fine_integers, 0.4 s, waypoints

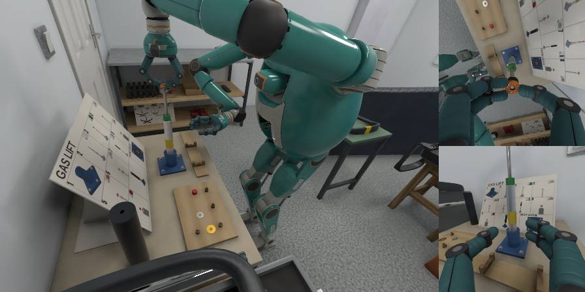R 402 -52 128, 94 35 2, 35 -94 -1, 45, tips 0 -31 145, 12 31 147, -12 31 147. L 519 -9 326, 0 0 -100, 94 -34 0, 14, tips 0 18 130, 12 -13 131, -12 -13 131. Base. Camera 583 610 559, -32 -74 -60, -94 34 7
40237,-5203,12846,-20069,-3536,-20396,4517,0,-3143,14494,1151,3086,14666,-1151,3082,14677,51949,-889,32613,25729,17979,-64,1396,0,1798,12957,1152,-1315,13067,-1152,-1300,13095,0,0,0

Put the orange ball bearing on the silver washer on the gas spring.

40230,-5197,12834,-20070,-3534,-20392,4535,0,-3155,14490,1152,3098,14660,-1152,3094,14670,51961,-789,32213,25730,17979,-64,0,0,1397,12748,1152,-922,12871,-1151,-913,12900,-1,-1,0
